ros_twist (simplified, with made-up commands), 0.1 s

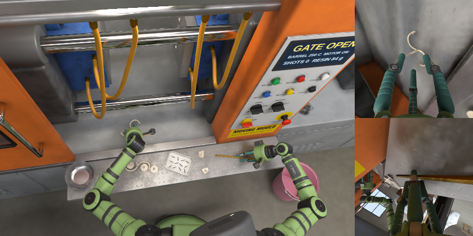R 502 -236 20, 6 68 -73, -6 -73 -68, 25. L 605 339 56, 63 18 -75, -49 -66 -57, 46. Camera 35 205 1332, 46 -7 -89, 2 -100 9

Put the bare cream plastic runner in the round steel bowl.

right_twist: {linear: {x: 0.000, y: -0.002, z: 0.052}, angular: {x: 0.00, y: 0.00, z: 0.00}}
right_gripper: {position: 0.025}
left_twist: {linear: {x: 0.038, y: 0.016, z: -0.023}, angular: {x: 0.00, y: 0.00, z: 0.00}}
left_gripper: {position: 0.045}
